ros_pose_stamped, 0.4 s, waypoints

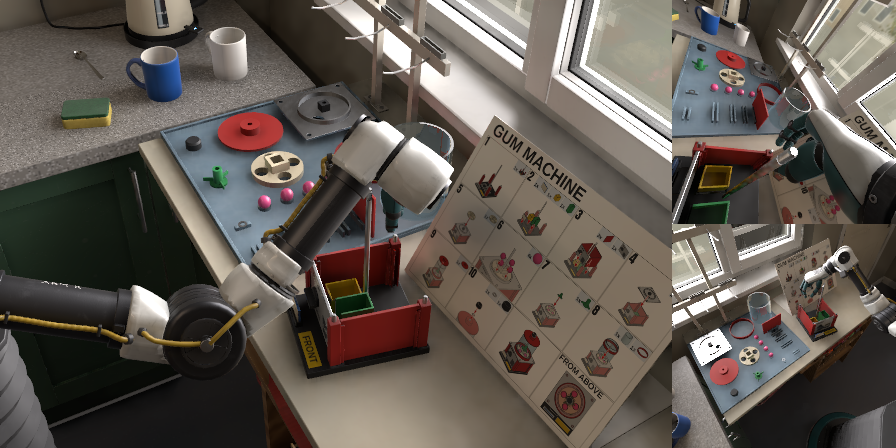R 553 -506 185, 9 14 -99, 91 40 14, 17, tips 15 31 124, 23 63 125, 6 62 125, -10 40 66, -21 39 59. Base. Camera -264 -908 969, 64 39 -66, 52 -85 0
pose: {position: {x: 0.5532, y: -0.5058, z: 0.1852}, orientation: {x: -0.543, y: -0.835, z: -0.082, w: 0.001}}
gripper: {position: 0.0167}
thumb: {thumb_x: 0.0153, thumb_y: 0.0310, thumb_z: 0.1242}
index: {index_x: 0.0232, index_y: 0.0629, index_z: 0.1255}
middle: {middle_x: 0.0060, middle_y: 0.0623, middle_z: 0.1254}
ring: {ring_x: -0.0101, ring_y: 0.0403, ring_z: 0.0660}
little: {little_x: -0.0214, little_y: 0.0393, little_z: 0.0595}
base: {forward: 0.0000, left: 0.0000, turn_left: 0.000}

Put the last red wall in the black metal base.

pose: {position: {x: 0.6294, y: -0.4308, z: 0.1837}, orientation: {x: -0.721, y: -0.687, z: -0.090, w: 0.001}}
gripper: {position: 0.0168}
thumb: {thumb_x: 0.0153, thumb_y: 0.0308, thumb_z: 0.1243}
index: {index_x: 0.0229, index_y: 0.0628, index_z: 0.1254}
middle: {middle_x: 0.0060, middle_y: 0.0622, middle_z: 0.1254}
ring: {ring_x: -0.0102, ring_y: 0.0406, ring_z: 0.0653}
little: {little_x: -0.0214, little_y: 0.0393, little_z: 0.0592}
